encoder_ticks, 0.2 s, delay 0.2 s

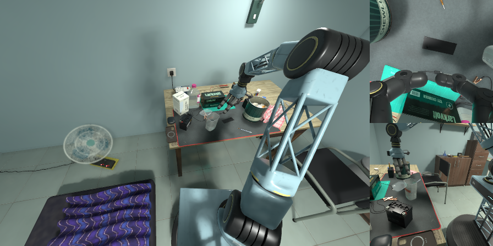R joints 26 35 20 90 -11 57 -128, 766 -138 880, 0 4 -100, -57 82 4, 11, tips 0 -18 158, 30 125 157, 0 16 160, -30 121 161. Torso joints 348. Base. Head 2 48. Camera 19 206 1498, 67 2 -74, 3 -100 0
2342,2451,2275,3069,1928,2702,589,11,0,-18,158,30,125,157,0,16,160,-30,121,161,348,0,0,2048,2070,2595

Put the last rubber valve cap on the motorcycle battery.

2353,2499,2258,3134,1903,2585,595,11,0,-18,158,30,124,157,0,16,160,-30,125,157,348,0,0,2048,2071,2595
